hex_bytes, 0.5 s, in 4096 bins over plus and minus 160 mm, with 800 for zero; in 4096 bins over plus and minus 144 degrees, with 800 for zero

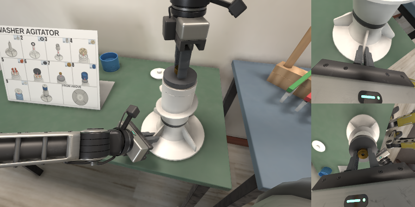R 60 208 319, 0 100 0, 11 0 -99, 28. L -6 433 267, 60 64 47, 61 0 -79, 6. Base. Head -22 46. Camera 471, 0 72 70, 100 0 0

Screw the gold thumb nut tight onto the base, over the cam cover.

7FF7FC8018007FF7FF9CE800800800800800800EF5800800800800800
